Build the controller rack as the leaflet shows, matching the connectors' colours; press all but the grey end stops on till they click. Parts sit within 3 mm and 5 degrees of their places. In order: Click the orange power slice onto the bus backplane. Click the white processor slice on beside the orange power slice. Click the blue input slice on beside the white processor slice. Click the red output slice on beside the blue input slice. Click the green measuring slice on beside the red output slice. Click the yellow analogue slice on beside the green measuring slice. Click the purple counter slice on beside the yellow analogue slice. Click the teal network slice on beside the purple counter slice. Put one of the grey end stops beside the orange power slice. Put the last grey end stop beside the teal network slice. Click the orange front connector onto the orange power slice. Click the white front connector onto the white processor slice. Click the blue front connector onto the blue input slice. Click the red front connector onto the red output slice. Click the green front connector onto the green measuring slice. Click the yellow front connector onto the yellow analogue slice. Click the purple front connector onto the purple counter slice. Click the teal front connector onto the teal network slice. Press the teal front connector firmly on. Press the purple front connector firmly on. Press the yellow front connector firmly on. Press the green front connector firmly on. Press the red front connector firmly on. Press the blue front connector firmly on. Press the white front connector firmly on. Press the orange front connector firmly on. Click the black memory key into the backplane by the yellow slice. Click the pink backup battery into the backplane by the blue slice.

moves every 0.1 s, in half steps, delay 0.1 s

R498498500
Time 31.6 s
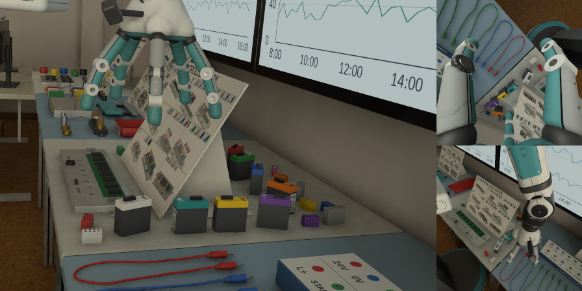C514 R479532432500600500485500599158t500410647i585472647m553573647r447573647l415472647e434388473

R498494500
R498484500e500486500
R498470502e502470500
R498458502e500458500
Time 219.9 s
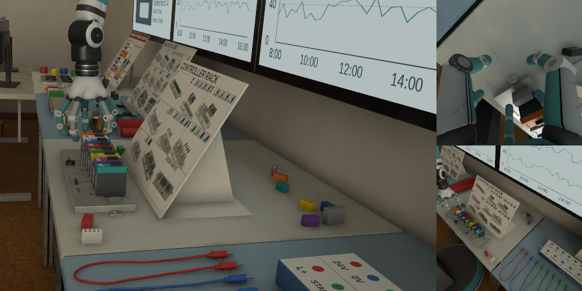C514 R422582590506600499535497406106t500439647i558481646m536549647r464549647l442481646e426419609

R529452448500510504500t500511500i490503500m494491500r506491500l510503500
R539454428502514504500t500511500i489503500m493490500r507490500l511503500
R545462417502518504500t500512500i489504500m493490500r507490500l511504500
R549472411502520504500t500512500i489504500m493490500r507490500l511504500
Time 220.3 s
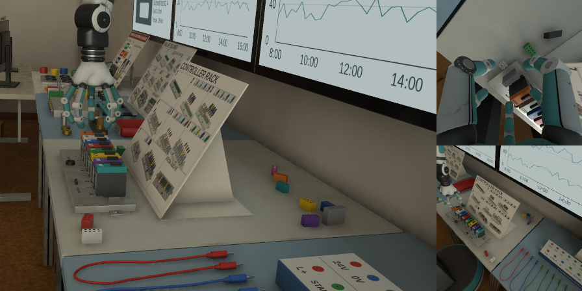C514 R427571580503600500528499404085t500450647i548484647m530541647r470541647l451484646e439410601

R547480409500520504500t500512500i489504500m493490500r507490500l511504500
R547482409500520502500t500501500i498500500m499498500r501499500l501500500
R547484407500520500500t500507498i490503497m494491497r506492497l510503497
R547486407498518500500t500502500i499500500m499498500r501498500l501500500
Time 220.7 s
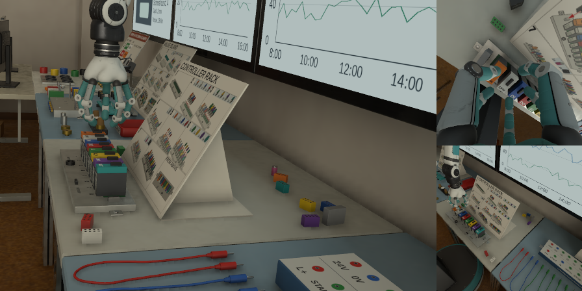C514 R439566560500600501513501401059t500463647i537488647m522530647r477531647l463488646e463406577

R549488407498520500500t500504500i496501500m498497500r503497500l504501500
R551486405498522498500t500499501i501500501m500501501r499501501l500500501
R551486401498522498500t500508497i489504496m493490496r507491496l511504496
R555486399500522500500t500501500i499500500m499500500r500499500l501500500
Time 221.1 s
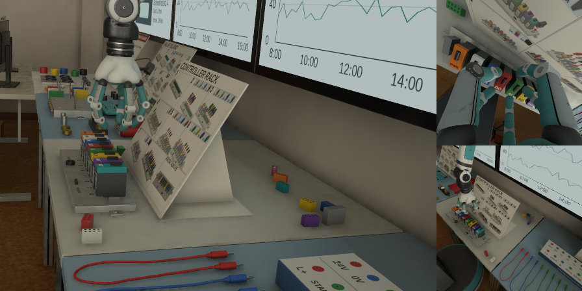C514 R450563540500600500497500400053t500465646i534489646m520528646r480528646l466489646e476403544

R557486393500522500500t500504499i495501499m497496499r503495499l504501499
R559486391498524500500t500497501i504499502m503505502r497504502l497499502
R557486391498526500500t500498501
R559484393498524500500r498503501
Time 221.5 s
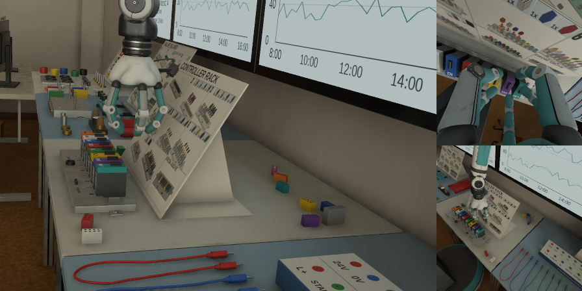C514 R463561517500600501480501402045t500469646i530490645m518524645r482524645l470490645e474397514

R561486393498524500500
R563486393498524500500
R563486395500524500500
R565490399500520498500
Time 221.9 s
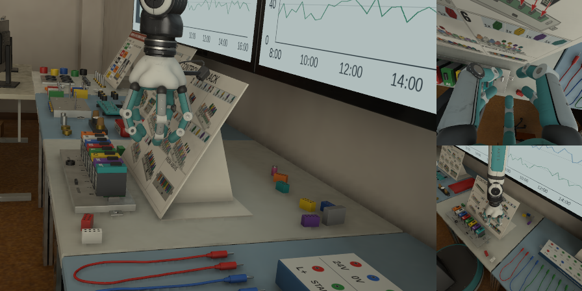C514 R477558492500600500462500407051t500466647i532490646m520528646r480527646l468490646e468394496

R569494403498512498500
R577500419498510500500
R583508443498512498500
R590518471498516498500
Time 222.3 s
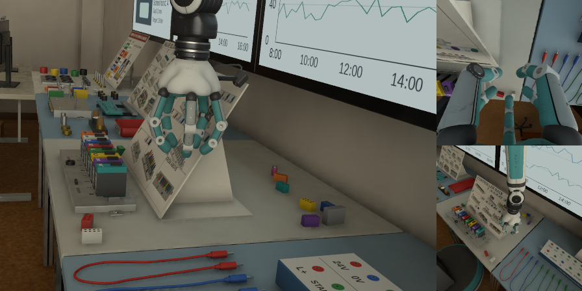C514 R493557472500600500451500413051t500466647i532490646m520528646r480527646l468490646e465397487

R600526497498518496500
R600532515498518494500
R592532529498518494500
R590532539498520492500
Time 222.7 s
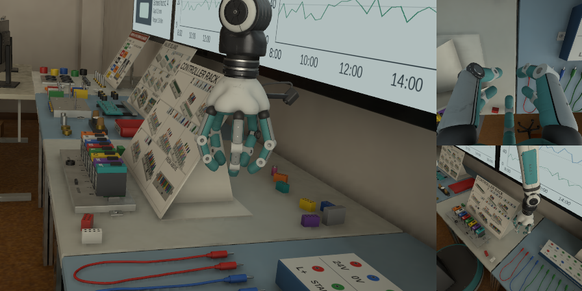C514 R515563469502600499441501420051t500466647i532490646m520528646r480527646l468490646e471409490

R593534547498522490500
R599538553500524486500
R601538557502524484500
R599536557508524480500
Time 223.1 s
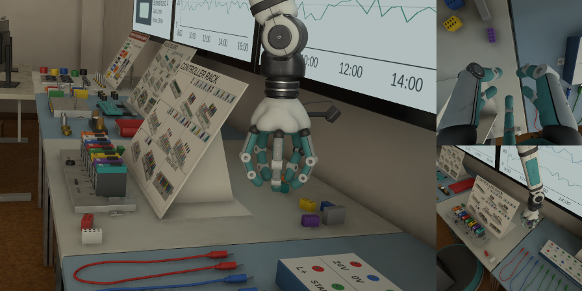C514 R536571479508600498428504431051t500466647i532490646m520528646r480527646l468490646e476424499

R597530555514522476500
R587524549516518474500
R571516541514514476500
R554510531510510480500
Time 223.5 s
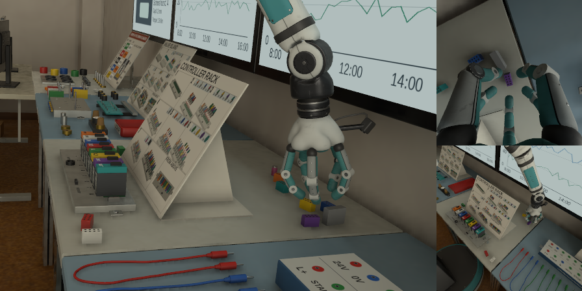C514 R558578491523597504419521445051t500466647i532490646m520528646r480527646l468490646e478441505

R536508520506508486500
R520506510502504492500
hold
hold
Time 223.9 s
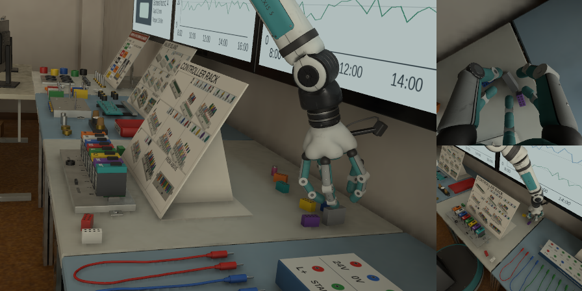C514 R567580496532594507419531451051t500466647i532490646m520528646r480527646l468490646e477449508

R498498500500500498500
hold
hold
hold
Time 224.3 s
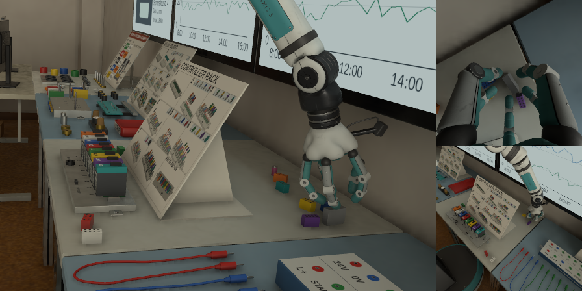C514 R567581496533594507419532451051t500466647i532490646m520528646r480527646l468490646e477449508

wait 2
R496496504
hold
R498496502
hold
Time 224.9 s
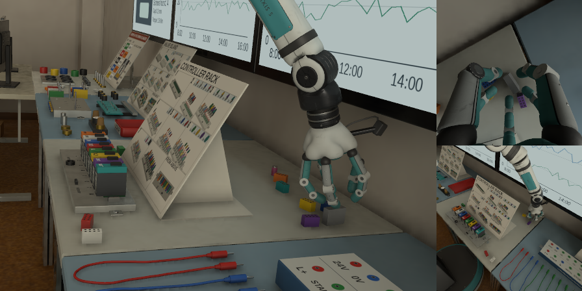C514 R567580497533594507419532451051t500466647i532490646m520528646r480527646l468490646e477448508

hold
R494514502500504500500
R492528504500506500500
R494530504
R498526500
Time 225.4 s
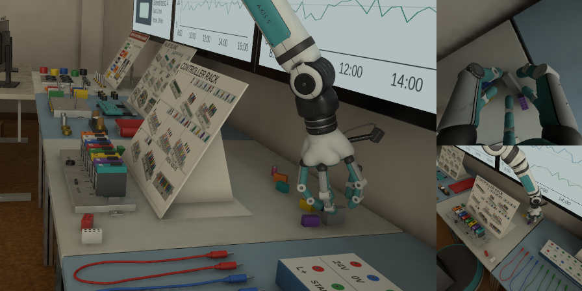C514 R567585497533594506418532453051t500466647i532490646m520528646r480527646l468490646e476452509

R498518500
R498510500
hold
hold
